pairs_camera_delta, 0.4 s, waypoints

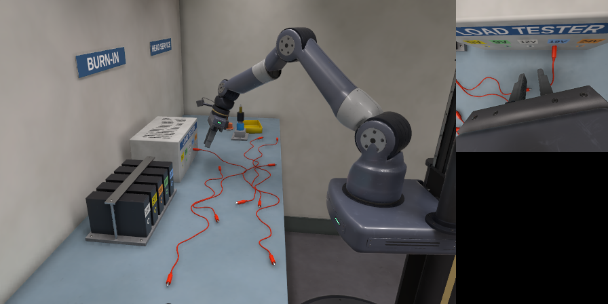R -81 -35 1336, -38 88 28, -17 -37 91, 25. Camera 557, 1 -93 -37

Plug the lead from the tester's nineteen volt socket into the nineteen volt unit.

position x=+11 y=+42 z=-103 rotation rx=-0.1 ry=-24.2 rz=-10.1
